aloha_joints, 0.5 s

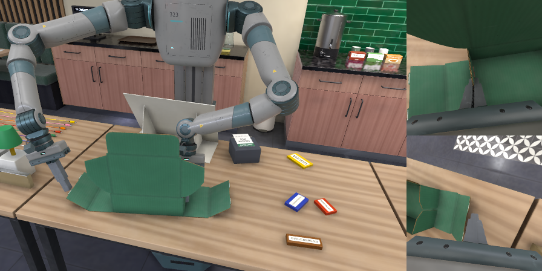R joints 72 56 -112 85 104 -38 13, 586 -370 47, 10 35 -93, 11 -94 -33, 0. L joints 63 21 -108 101 36 -73 101, 550 57 19, 35 2 -94, 6 -100 0, 3. Torso joints 894. Base. Camera 1335 181 724, -87 -7 -48, -11 99 4
[1.098, 0.366, -1.886, 1.767, 0.633, -1.269, 1.758, 0.02, 1.265, 0.976, -1.960, 1.479, 1.809, -0.671, 0.222, 0.00, 0.894, 0.000, 0.000, 0.000]

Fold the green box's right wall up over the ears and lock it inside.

[1.089, 0.362, -1.891, 1.749, 0.632, -1.258, 1.753, 0.00, 1.154, 0.900, -1.874, 1.395, 1.989, -0.666, 0.067, 0.00, 0.893, 0.000, 0.000, 0.000]
